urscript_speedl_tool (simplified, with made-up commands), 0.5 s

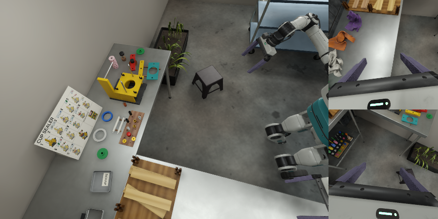R 428 926 779, -50 86 -3, -6 0 100, 128. L 477 925 20, -50 87 -3, -6 0 100, 128. Base. Camera 1209, -8 89 46, 100 9 0

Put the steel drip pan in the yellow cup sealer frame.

right: speedl(in_tool([0.000, 0.000, 0.000, 0.00, 0.00, 0.00]), a=5)
right: rq_move(0)
left: speedl(in_tool([0.000, 0.000, 0.000, 0.00, 0.00, 0.00]), a=5)
left: rq_move(0)
set_base([0.311, -0.010, -0.129])
